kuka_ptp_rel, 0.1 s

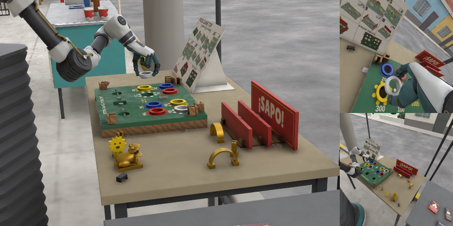R joints 5 33 102 -4 -99 77, 398 -496 117, 1 0 -100, 20 -98 1, 51, tips 15 13 124, 24 79 125, 6 79 125, -10 42 56, -22 42 51. Torso joints 424. Base. Camera -1458 -1247 600, 90 32 -31, 32 -95 -4

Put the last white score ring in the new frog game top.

PTP_REL {A1 -3.43, A2 2.73, A3 1.26, A4 2.64, A5 -0.13, A6 4.88}
GRIP(36.6)
